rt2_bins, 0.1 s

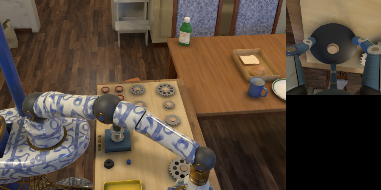R 599 -331 37, 0 0 -100, 34 94 0, 100, tips 0 -57 147, 52 29 146, -50 29 146. Base. Camera 353 -826 995, 9 75 -66, 99 -11 1

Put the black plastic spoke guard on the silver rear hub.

0 128 128 136 128 128 128 101 128 128 128 128 128 128 128 128 128 128 128 128
